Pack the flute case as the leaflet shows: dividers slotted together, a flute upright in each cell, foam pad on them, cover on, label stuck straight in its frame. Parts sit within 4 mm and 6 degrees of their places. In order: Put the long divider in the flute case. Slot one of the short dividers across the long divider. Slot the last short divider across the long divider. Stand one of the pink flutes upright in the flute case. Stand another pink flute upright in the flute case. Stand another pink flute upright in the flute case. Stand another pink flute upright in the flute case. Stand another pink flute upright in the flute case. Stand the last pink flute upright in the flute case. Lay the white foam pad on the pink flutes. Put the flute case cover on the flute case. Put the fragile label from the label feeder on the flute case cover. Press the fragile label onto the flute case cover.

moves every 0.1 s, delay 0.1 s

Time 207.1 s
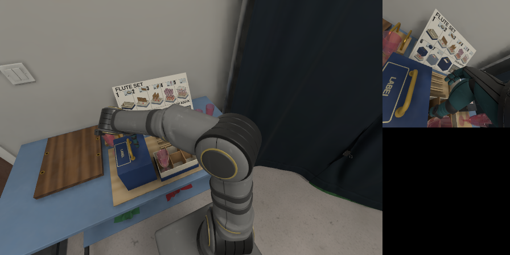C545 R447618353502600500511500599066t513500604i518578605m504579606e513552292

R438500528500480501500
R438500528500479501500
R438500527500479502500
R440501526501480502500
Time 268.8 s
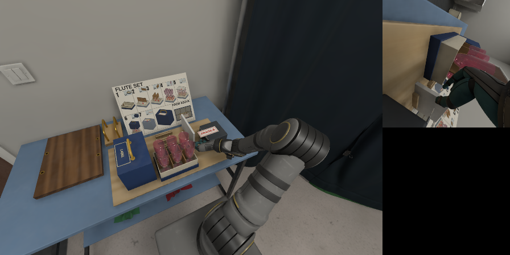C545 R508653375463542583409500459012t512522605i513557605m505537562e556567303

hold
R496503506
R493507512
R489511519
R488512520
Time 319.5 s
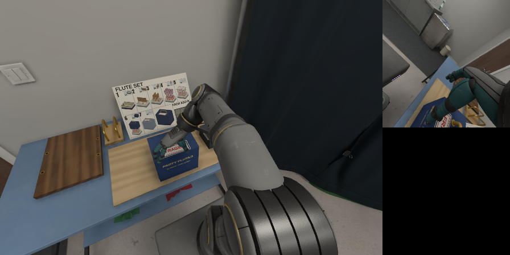C545 R484607323496600498408495461081t513489603i517587605m503589605e520550261

hold
hold
hold
hold
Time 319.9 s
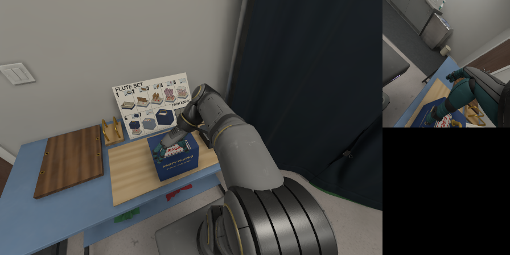C545 R484607323496600498408495461081t513489603i517587605m503589605e520550261

hold
hold
hold
hold
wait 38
done
